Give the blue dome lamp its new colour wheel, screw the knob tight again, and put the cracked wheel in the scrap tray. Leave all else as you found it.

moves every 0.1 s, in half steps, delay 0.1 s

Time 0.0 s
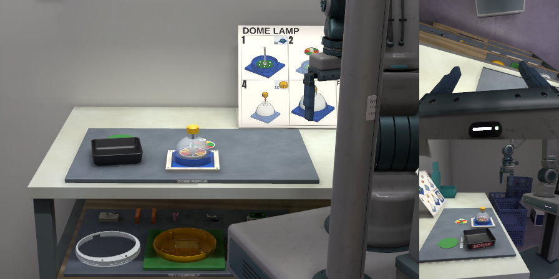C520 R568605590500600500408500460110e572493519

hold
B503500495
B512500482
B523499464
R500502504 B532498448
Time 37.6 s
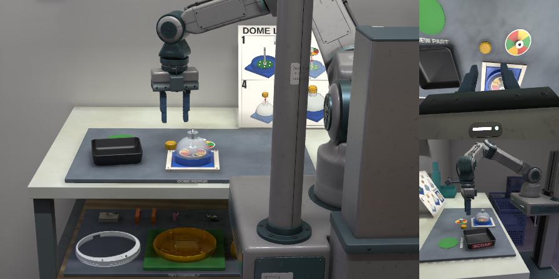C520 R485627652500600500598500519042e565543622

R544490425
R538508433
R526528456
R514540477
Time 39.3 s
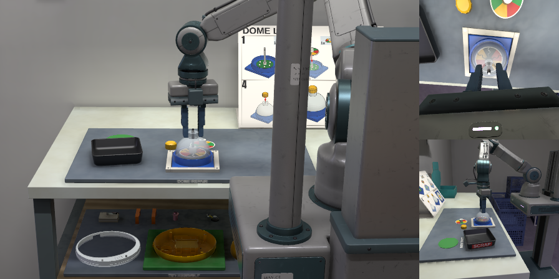C520 R494633638500600500598500519025e572537619

R504434500e514472481
R514428499e524466476
R534432499
R560450499
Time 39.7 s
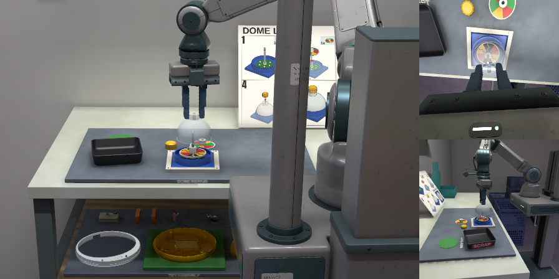C520 R496618637500600500598500519025e578530614

R582478501
R592510502
R588538499e570504484
R570560498
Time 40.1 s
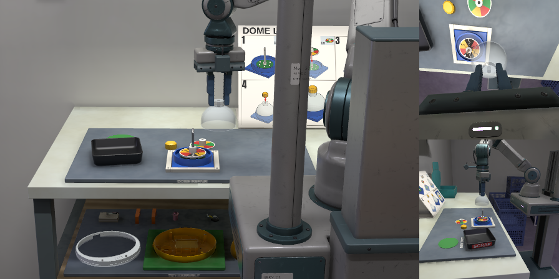C520 R514616638500600500598500519025e593527608

R548578500
R526580500500500500500
R512566499
R504546498
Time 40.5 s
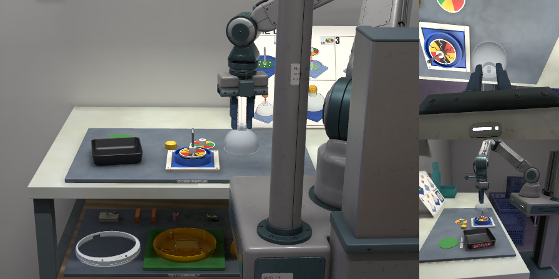C520 R523634638500600500598500519025e596533612

R500528500
R500514500
hold
R500500500
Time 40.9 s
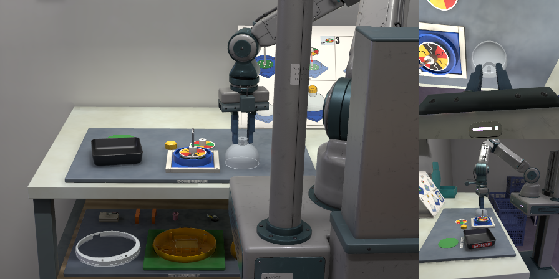C520 R523638638500600500598500519025e595534613

hold
hold
R500500500500500500517
hold
hold
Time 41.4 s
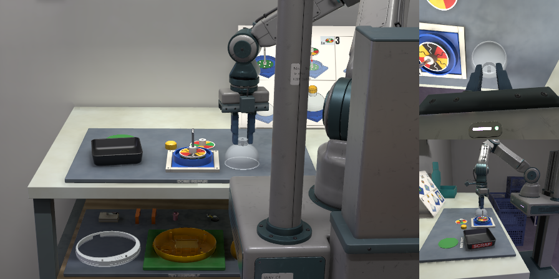C520 R523638638500600500598500519042e595534613

hold
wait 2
R500484500
R500466500
R494448500e507482485
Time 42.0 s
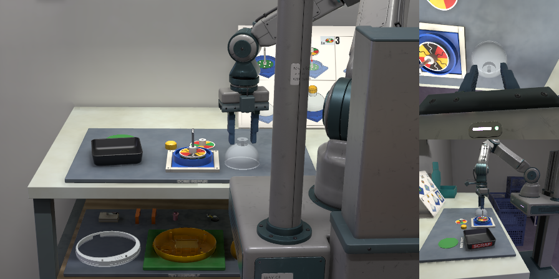C520 R523636638500600500598500519042e596533612

R484440501
R464454501
R444476499
R424492500
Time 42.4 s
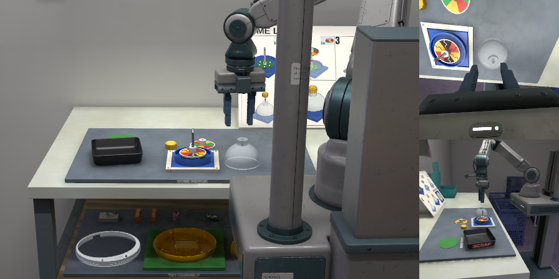C520 R517625638500600500598500519042e592530611

R412500501
R418506499
R432516500e444526525
R452540500e458534527
